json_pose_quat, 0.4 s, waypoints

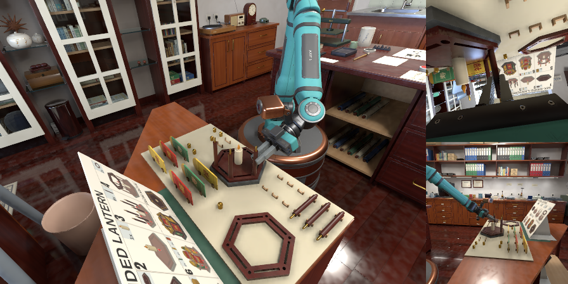R 729 223 102, 85 -31 -43, 34 94 0, 13. Base. Camera 1198 474 546, -59 -55 -58, -65 76 -5
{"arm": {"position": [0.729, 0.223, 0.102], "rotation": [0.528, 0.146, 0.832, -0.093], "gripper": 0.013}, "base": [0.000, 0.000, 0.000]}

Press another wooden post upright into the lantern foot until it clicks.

{"arm": {"position": [0.727, 0.224, 0.105], "rotation": [0.528, 0.145, 0.832, -0.093], "gripper": 0.028}}
